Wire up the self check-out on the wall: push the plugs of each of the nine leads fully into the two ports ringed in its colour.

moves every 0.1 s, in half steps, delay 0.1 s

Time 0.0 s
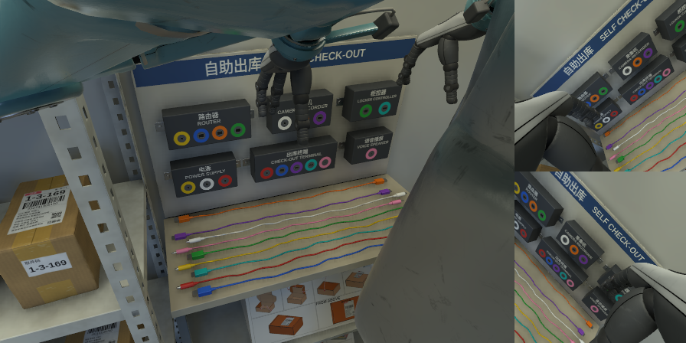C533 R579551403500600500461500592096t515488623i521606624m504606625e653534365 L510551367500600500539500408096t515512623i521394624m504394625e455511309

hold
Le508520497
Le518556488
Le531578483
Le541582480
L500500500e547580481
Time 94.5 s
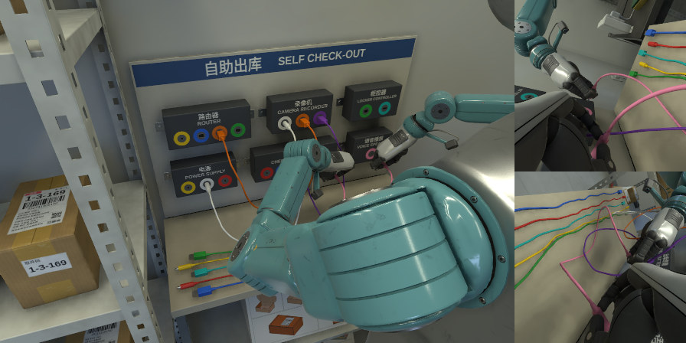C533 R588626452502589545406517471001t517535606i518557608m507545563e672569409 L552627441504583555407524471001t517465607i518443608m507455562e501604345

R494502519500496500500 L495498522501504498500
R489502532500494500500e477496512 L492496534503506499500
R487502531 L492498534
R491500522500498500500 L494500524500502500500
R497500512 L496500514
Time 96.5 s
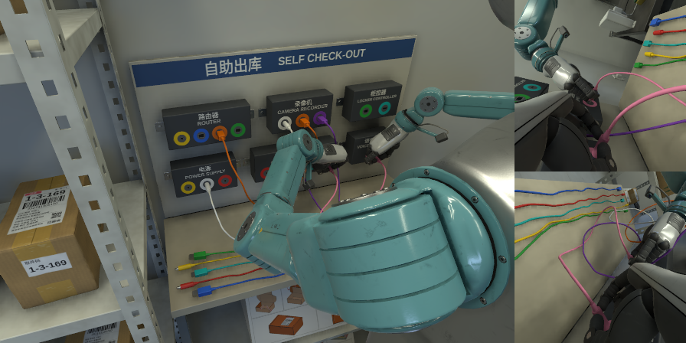C533 R586626460501589545407517468001t518535606i519557608m507545563e666569412 L549626450507583556407525474001t519465606i519443608m507455563e503598351

Rt501513493i502488493m500500499 L498496504i504520485
R499498508t501516491i503486491m500500499 L498496506t502477485i503521485
R498498510t501518489i502484489 L494496508
R495498511t501520488i502482488 L493494512
R495498513t502521486i503481486 L491494516
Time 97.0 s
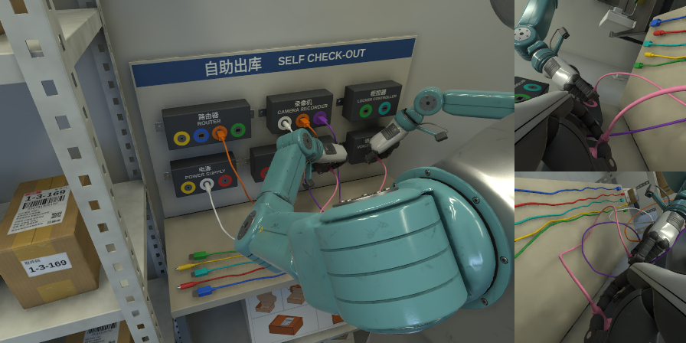C533 R585626462501590544407517468001t518535606i520557608m507545562e665569412 L549625450507583556407525474000t519464607i519443608m507455563e503598352

R496498514 L491496516
R497498518 L491496516
R495498522 L490498519
R495498522 L487498521
R498498521 L485498520
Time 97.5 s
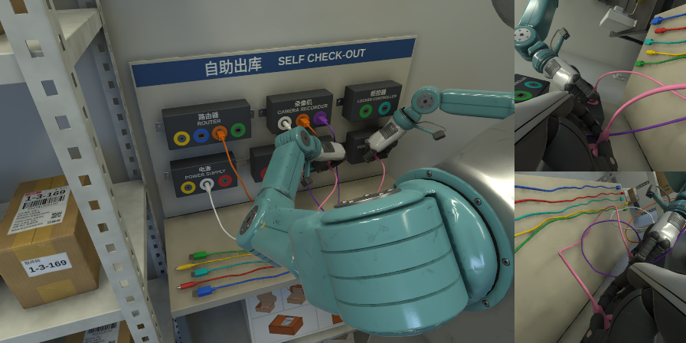C533 R585626463501590544407517467000t519536605i519557608m507545562e663569413 L548625452507583555406525475000t521463606i519443609m507455563e504596354

R500496522 L483498521
R501496522
R501496524 L483498521
hold
hold
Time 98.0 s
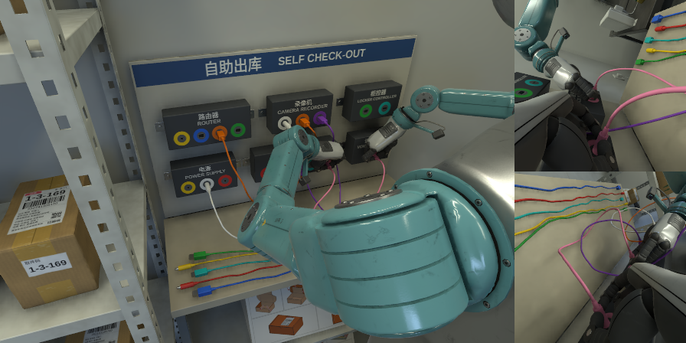C533 R585626464501590544407517467000t520537605i519557608m507545562e663569413 L548625453507583555406525475000t520463606i519442609m507455563e505595355

hold
hold
R502498512t501516491i503483489 L492500508i504522483
R501500503t500506497i501493497 L499500502t500485491i503517488m500500502
R500500500t500499500i501500500 L500500500t498497497i500504495m500500506
Rt500499500i500501500 Lt498508500i499493498
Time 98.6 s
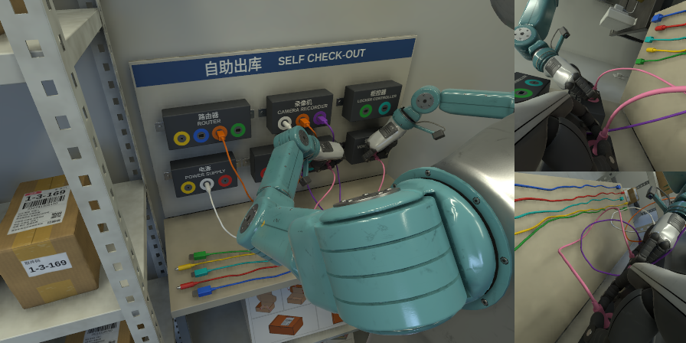C533 R585626463501589545407517467000t519536605i519557608m507545562e664569413 L548625452507583556406525475000t520463606i519442609m507455564e504596354

Rt500498500i499502500 Lt498510501i499491499m500502508
Rt500498500i499502499 Lt498510502i499491500m500501506
Rt500495501i500506500m500500501 Lt499505501i499496501
R503500499t499493501i499508499m500499505 Lt500501500
R503488493t499495501i499506500m500498507 L499492493t500499500i500501500
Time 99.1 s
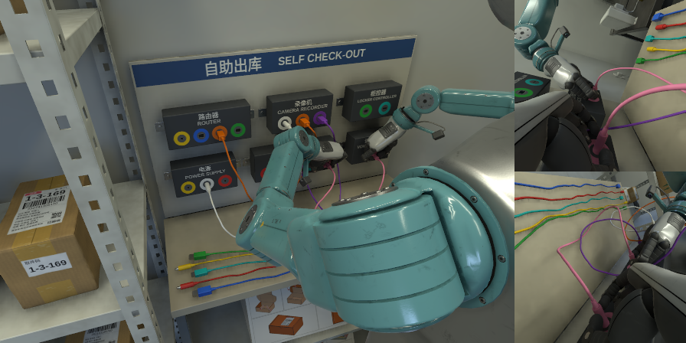C533 R585625464501589545407517468007t519532606i519563608m507545563e664569413 L548625453507583556407525474014t517473607i517433608m507457574e504596354

R508476486t498498500i499502500m500498508 L500480485
R518466477m500500506 L502472475
R533464473t499500500m500500505 L504470465
R545468471 L506470459
R550474473 L510472456
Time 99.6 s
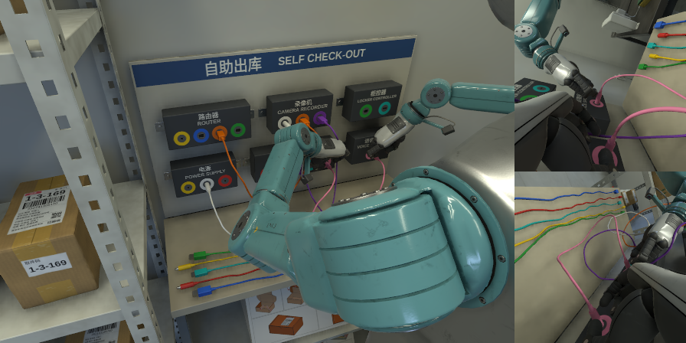C533 R590618459501589545407517468012t517528606i518566608m507543573e673565409 L548620447506583556407525474013t517472607i517434608m507457574e499598349

R547482476 L511480459
R541488480 L508486464
R524494489 L505492478
hold
hold
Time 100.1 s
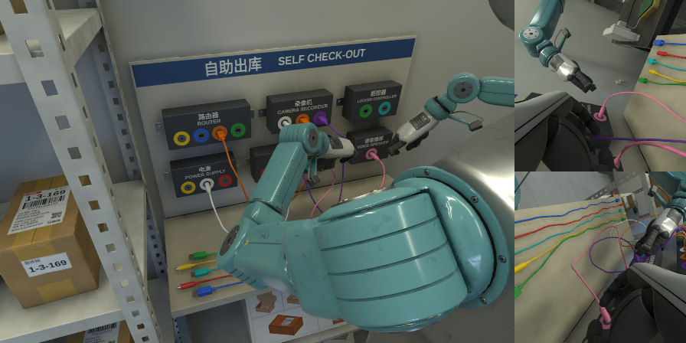C533 R600615454501589545407517468012t517528606i518566608m507543574e681563405 L550615438506583556407525474012t517472607i517434608m507457574e496601345

hold
hold
Li500500501
Lt501505507i499494509
Lt501517516i498480517
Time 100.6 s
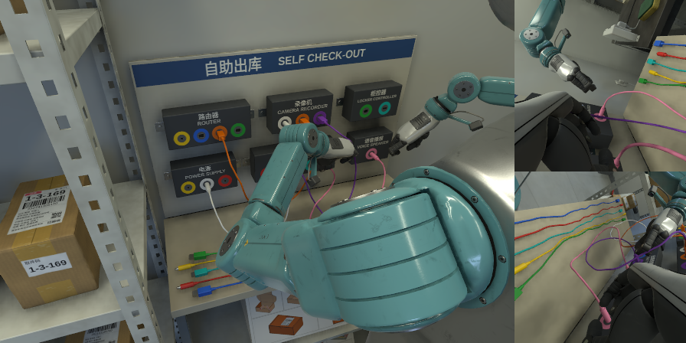C533 R600615454501589545407517468012t517528606i518566608m507543574e681563405 L550615438506583556407525474013t517472607i517433609m507457574e496601345

Lt500530517i498467515
Lt499533509i499472507
Lt498522501i500482498
Lt497512498
hold
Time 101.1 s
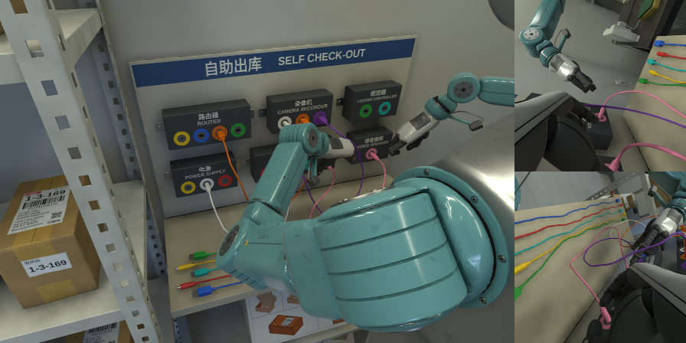C533 R600615454501589545407517468012t517528606i518566608m507543574e681563405 L550615438507583556407525474068t517509624i515396624m507457574e496601345

hold
hold
Rt500499502i499501503
Rt501492510i498510512
Rt500478517i497525517
Rt499469515i499533512
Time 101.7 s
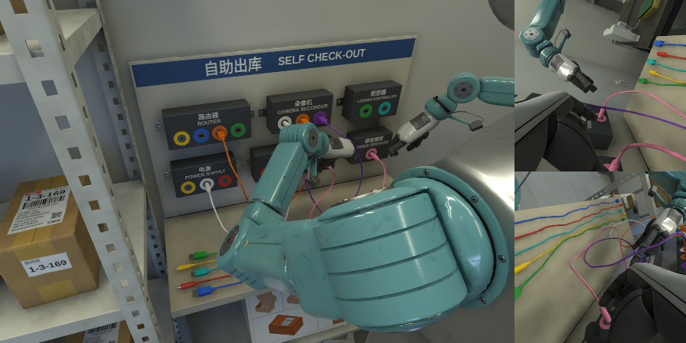C533 R600615454501589545407517468026t518519617i515578621m507543574e681563405 L550615438507583556407525474072t515512623i515394623m507457574e496601345

Rt500469506i500527503
Rt498481500i501514498
Rt498490499
hold
hold
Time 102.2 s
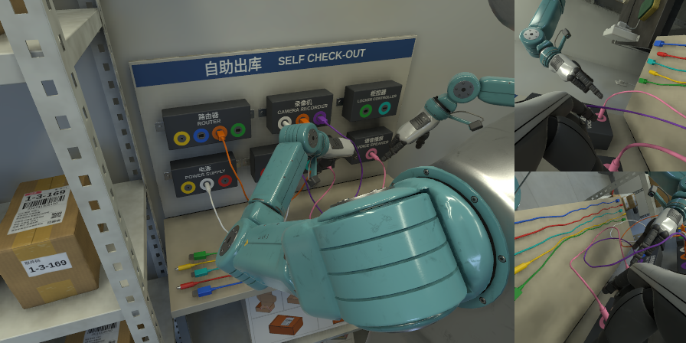C533 R600615454501589545407517468070t515488623i515603625m507543574e681563405 L550615438507583556407525474072t515512623i515394623m507457574e496601345

hold
R506502485t500503501i500496501 L493500480t500497501i500510502
R512506471t500509502i500490501 L487500460t500491501i500516502
R519520460t500514501i500489500 L478500443502494501500t500489501i500517501
R521536461501500503500t500513500i500492499e530496476 L473502435502488501500t500488500i500513500
R520550469502502505500t500510499i500492499 L466502431501476498500t500488500i500512500
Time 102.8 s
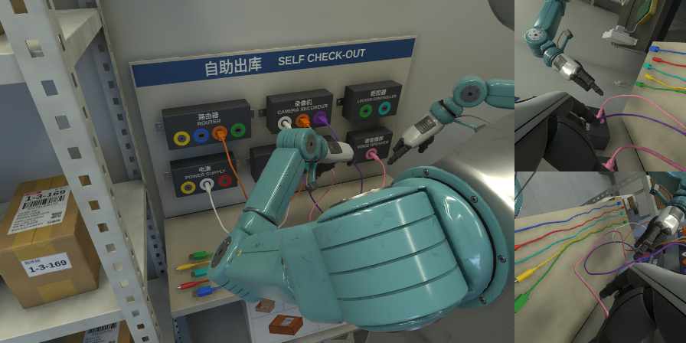C533 R603618448501589545407517468053t515499625i516591626m507543574e686562401 L547615429505582557407525472054t515503624i515411625m507457574e490605336

R517552481505506509500t500510500i500489500 L460502431503468497500t500487500i500513500
R511540489507514509500t500513500i500488500 L454502433506462496500t500486500i500512500
R506524496510522508500t500513500i500488500 L448500437508462497500t500488500i500512500
R503516499511528509500t500511500i500488500 L445502440507462499500t500490500i500510500
R501514498512528507500t500509500i500489500 L441504445506462502500t500491500i500505500
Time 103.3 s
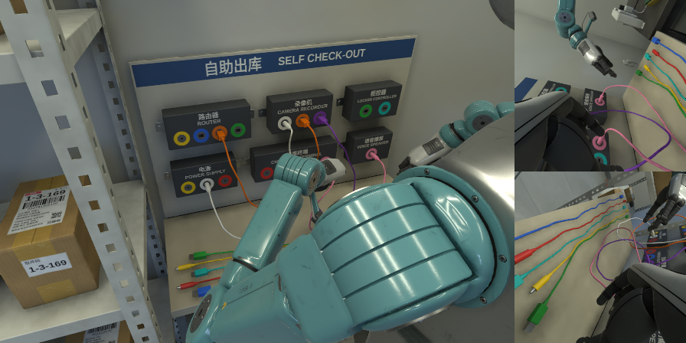C533 R606628444500586550403512480028t515516624i515575625m507543574e691564396 L534615412489580560421529447026t515484624i515429625m507457574e487613313

R501512498512528507500t500508500i500495500 L439504450505464504500t500491500i500503500
R501512498513528505500t500499500 L434504455505464504500t501498499i501505499
R501512498513528505500t501508498i501489497m500500499 L432504460503464503500t502486497i503518495m500500498
R498510499512530503500t500501500i500498500m499500500 L430504464502464505500t500497500i500500501m500500501e522512448
R500510500512530503500t500504500 L426506469499464508500t501491498i501506498m499500500
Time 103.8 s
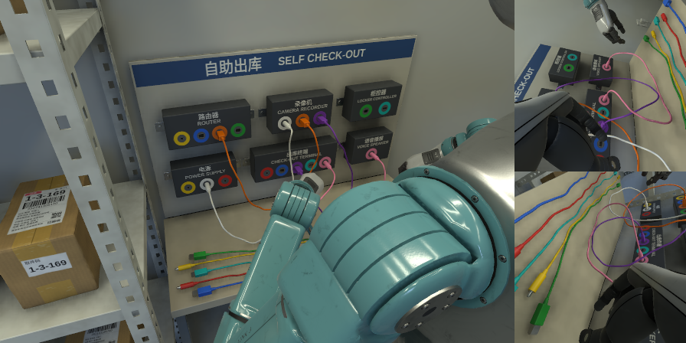C533 R606631444510581558400507507013t516525624i516563624m507543574e691570394 L516616399468577556441530425006t516471623i517443623m507457573e490616295

R500510500510530502500i499500500 L425506473499464508500t501481494i502514494m500500498
R498510499510532502500t501517496i502483495m500500498 L426506475496464509500t499502501i499494501m500500501
R498510499509532499500t500501500i500501500m500501500 L425508477494464508500t499508503m500500501
R498510499507532499500 L423510481492464510500
R499510497507534499500t499493502 L422514484490464509500
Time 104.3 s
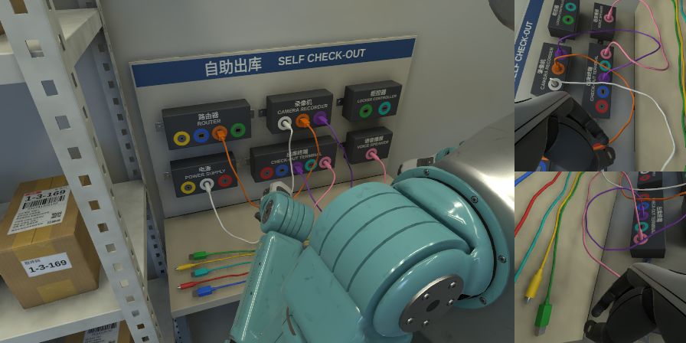C533 R607633444526576560407504535003t516533623i516558624m506544573e686579395 L495618392447575539467524409008t515469624i516437625m506457574e493618289

R499510497505534498500i499504501m500500501 L422518489488464508500
R499510497505534498500e462532512 L422524493486464507500
R500508500503534499500 L425530499487466505500
R500508500503536499500 L429538505485466505500
R498508499501536498500 L437544510483464504500
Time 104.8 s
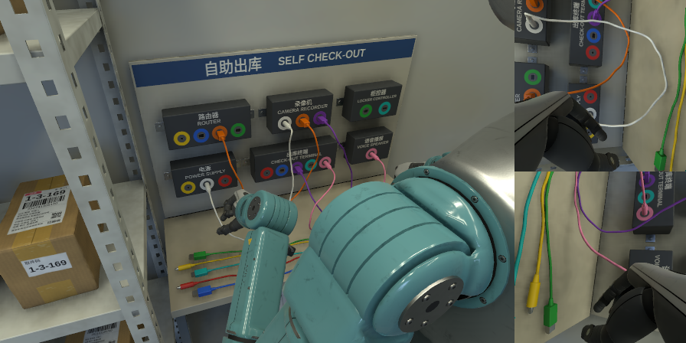C533 R607635443544573552422503563012t515528624i515565625m506544575e676588397 L474624389434574511497512401012t515472625i515435625m506456574e495619295

R498508499501536498500 L448548519483464504500
R500508500503534499500 L461550525488464503500
R500508500504532500500 L472546525490468502500
R500514500504522500500 L483540525495482502500
R501518498504512502500 L489534521
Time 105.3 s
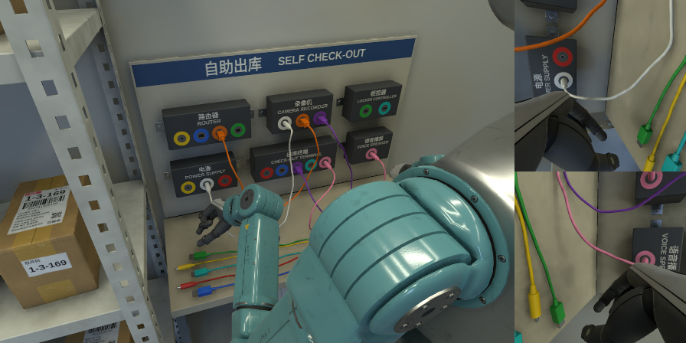C533 R608638443558572537445501583012t515528624i515565625m506544575e665596398 L463637393434572481527500404012t515472625i515435625m506456574e500620310

R501514498502506501500 L495520513
L498506504500500500500
hold
L500500500
R500504500 L500504500
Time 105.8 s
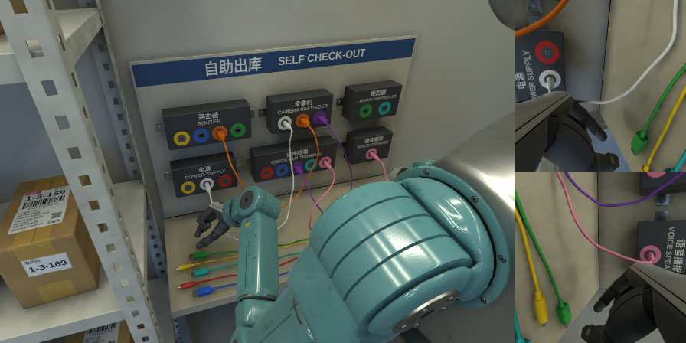C533 R608640442560572536448500586012t515528624i515565625m506544575e664597397 L462640395433572480528500404012t515472625i515435625m506456574e501620311

R500522500 L502522496500506500500
R499542502 L504542495500510500500
R499550502502500501500 L504552495500510500500
R498548499 L503548499500508500500
R500536500 L501536498
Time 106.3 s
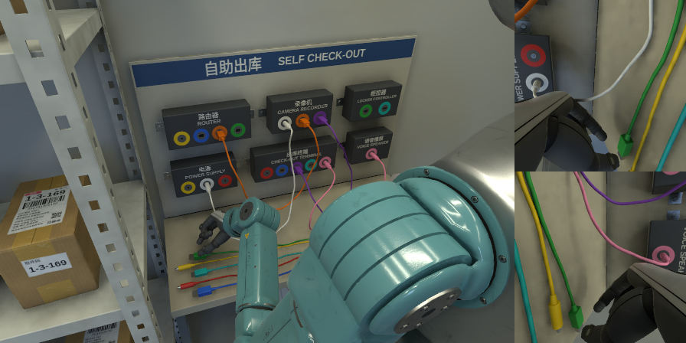C533 R608649442560572536449500586012t515528624i515565625m506544575e663600395 L462649394432572484522500403012t515472625i515435625m506456574e501621306

R500524500e496502500 L500524500
R500512500 L500512500
hold
R500504500 L500504500
Ri500501500
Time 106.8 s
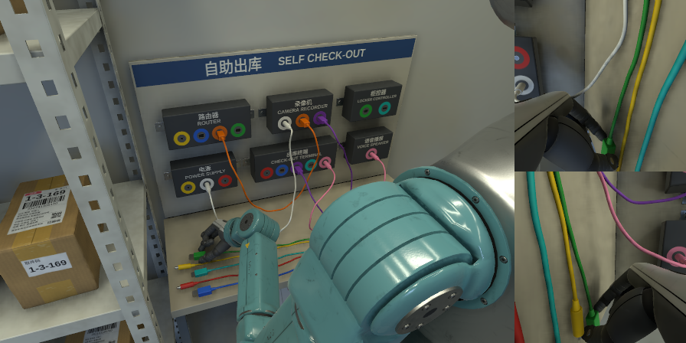C533 R608652442560572536449499586012t514528624i515565625m506544575e662600395 L462652394432572485521500402012t514472625i515435625m506456574e501621306

Rt501504500i500498500 Lt501496500i500502500
Rt501506500i500496500 Lt501494500i500505500
Lt501494500
Rt501505500i501495500 Lt501494500i501506500
Rt501505500i501494500 Lt501494500i501507500
Rt501505500i501493500 Lt501494500i501507500
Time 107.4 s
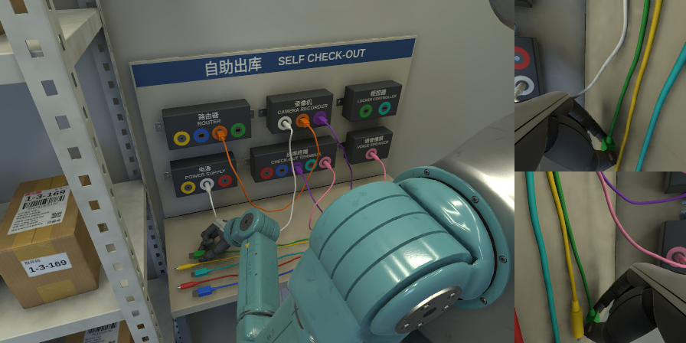C533 R608652443559572537448499586005t514533625i515563626m506544575e662600395 L463652395432572485521500402005t515467625i515438626m506457574e501621306

Rt501501500 Lt501492498i502510498
Rt501506498i501491497m500500499 Lt502484495i503517494m500500497
Rt502513495i503485494m500500497 Lt502478492i504523491
Rt502518493i503481492 Lm500500497
Rm500500497 Lm500500497
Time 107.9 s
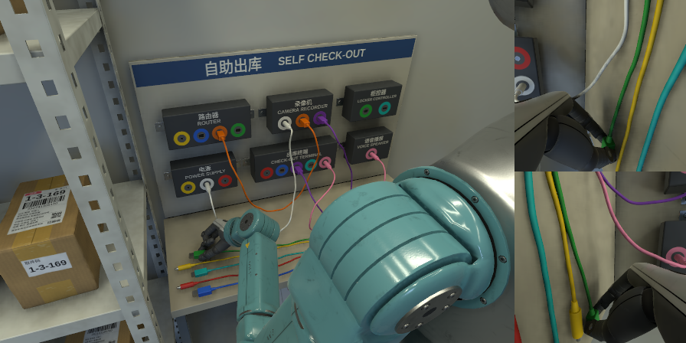C533 R608652443559572537448499586002t515535624i515561626m506544573e662600395 L463652395432572486521501402002t515465625i515440627m506456572e501621306

Rm500500497 Lm500500497
Rm500500497 Lm500500497
Rm500500497
Lm500500497
Rm500500497
hold
Lm500500497
Rm500500497
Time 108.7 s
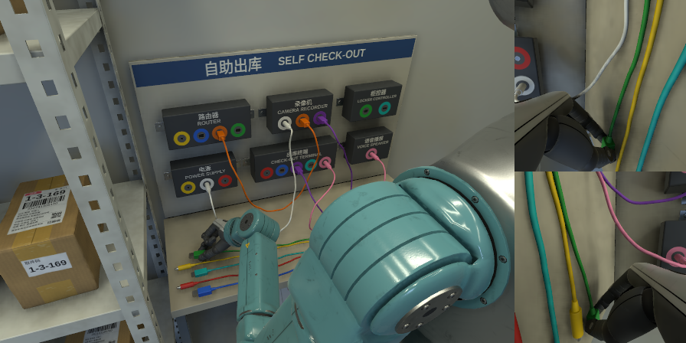C533 R608652443559572537448499586002t515536624i515561626m506545566e662600395 L463652395432572486521501402002t514465625i515440627m506456566e501621306

R501502498t502517494i504480493 L501502498t503478492i504523491m500499498
R497490492t502518493i504479492m500500497 L509488495t503477492i505524491m500499499
R491476485 L520470493t503477491m500499499
R487462475t502516494i502482493 L532452485t502483494i503519493
R487456464497500501500t502510497i501487496m500501499 L541444476499500497500t501488497i502514496
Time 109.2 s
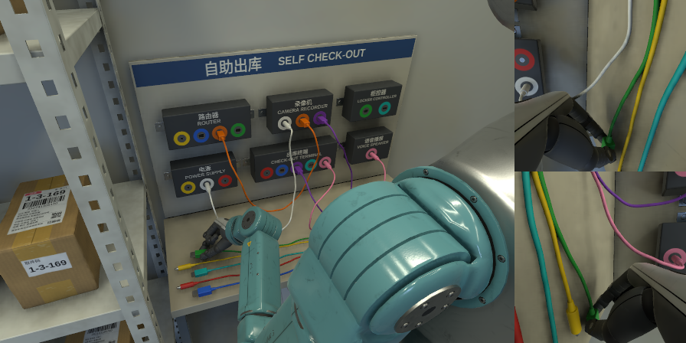C533 R607649441559572536448499586002t514536624i517561626m506545563e662600395 L465648394432572485521500402002t514464625i515440627m506455563e502621305

R487452458489494500500t502508498i500489497 L546432469494500493500t502487496i503515495
R488452456483486499500 L549426471489502489500t502484495i503517494
R488450462481478499500t502510497 L543430481488512488500t502482494i503519493
R487450469482474497500t502513496i502487495 L533440490487524490500t502480493i503521493
R487446475482472497500t502515495i503485495 L526444496487532490500t503478492i504522492e469488517
